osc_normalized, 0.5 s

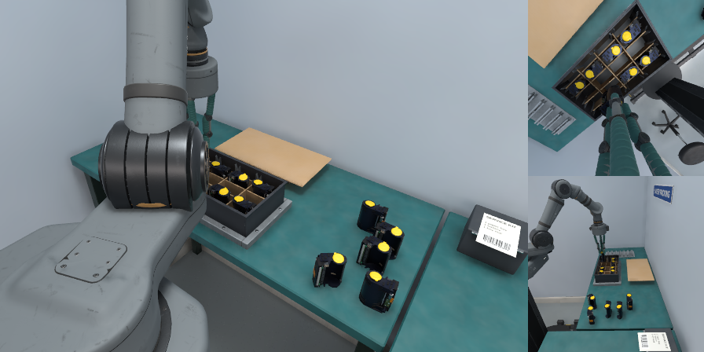R 501 284 184, 1 2 -100, 1 -100 -2, 21. Base. Camera -7 -240 613, 68 45 -58, 57 -82 4

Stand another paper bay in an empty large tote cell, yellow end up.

[0.002, -0.004, -0.425, -0.013, 0.005, 0.000, 0.74, 0.000, 0.000, 0.000]
